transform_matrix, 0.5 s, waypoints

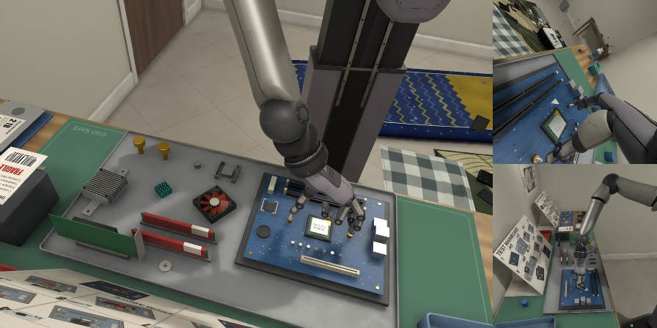R 474 -188 859, 15 -5 -99, 28 96 -1, 81, tips 13 -10 103, 19 88 105, 5 88 105, -8 34 55. Base. Camera 832 -347 1361, -69 4 -73, 0 100 6
matrix: -0.949 0.276 0.151 0.474 0.272 0.961 -0.050 -0.188 -0.158 -0.006 -0.987 0.859; gripper: 0.081; thumb: 0.013 -0.010 0.103; index: 0.019 0.088 0.105; middle: 0.005 0.088 0.105; ring: -0.008 0.034 0.055
base: 0.000 0.000 0.000

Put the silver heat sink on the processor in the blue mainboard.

matrix: -0.731 0.650 0.208 0.462 0.628 0.760 -0.167 -0.240 -0.266 0.009 -0.964 0.874; gripper: 0.066; thumb: 0.013 0.000 0.105; index: 0.020 0.078 0.105; middle: 0.005 0.077 0.105; ring: -0.008 0.034 0.056
